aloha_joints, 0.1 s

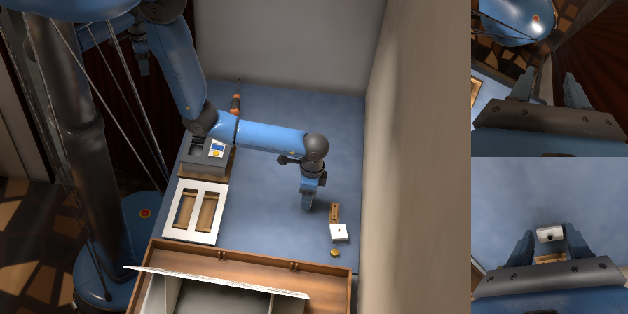R joints 47 5 81 0 -86 3, 344 -494 861, 0 0 -100, 76 65 0, 56. L joints 3 -36 130 0 -94 -24, 215 222 948, 0 0 -100, 36 93 0, 53. Torso joints 833. Base. Camera -441 -1192 2214, 39 53 -75, 80 -60 0
[0.049, -0.628, 2.266, -0.001, -1.643, -0.417, 0.56, 0.813, 0.093, 1.405, 0.001, -1.502, 0.044, 0.59, 0.833, 0.000, 0.000, 0.000]

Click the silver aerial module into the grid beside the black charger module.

[0.049, -0.628, 2.266, -0.001, -1.642, -0.417, 0.56, 0.813, 0.095, 1.381, 0.001, -1.478, 0.044, 0.59, 0.833, 0.000, 0.000, 0.000]
